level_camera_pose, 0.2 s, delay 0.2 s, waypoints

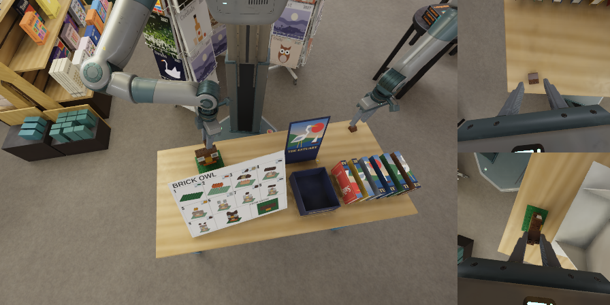R -129 730 435, -15 99 -7, 44 0 -90, 31. L 586 843 597, 0 100 0, -94 0 -34, 52. Base. Camera 910, -5 88 47, 100 5 0
R468682359485599493544500410031 L646711399500600500406500466052 B500500500

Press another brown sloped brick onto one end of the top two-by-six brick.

R456685355483598494532500405021
